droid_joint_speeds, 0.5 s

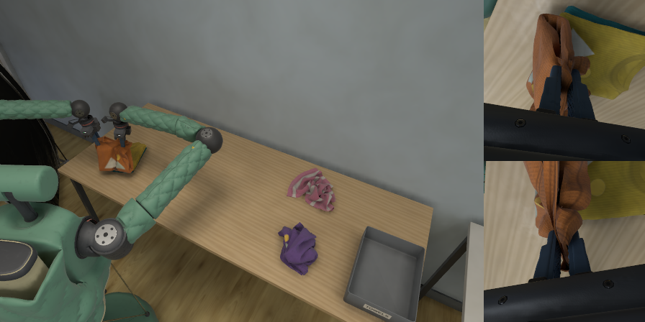R joints 109 37 -98 112 -72 80 -24, 688 -46 202, -1 14 -99, 99 12 0, 10. L joints 121 39 -113 113 115 -72 -21, 688 89 201, -2 -14 -99, 100 5 -3, 9. Torso joints 531. Base. Camera -534 -767 1332, 71 6 -70, 9 -100 1

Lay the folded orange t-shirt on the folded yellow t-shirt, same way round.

[-0.12, -0.08, -0.04, -0.27, 0.14, 0.05, -0.20, 0.94, -0.17, -0.09, 0.00, -0.27, 0.14, -0.11, -0.20, 0.95, 0.000, 0.000, 0.000, 0.000]
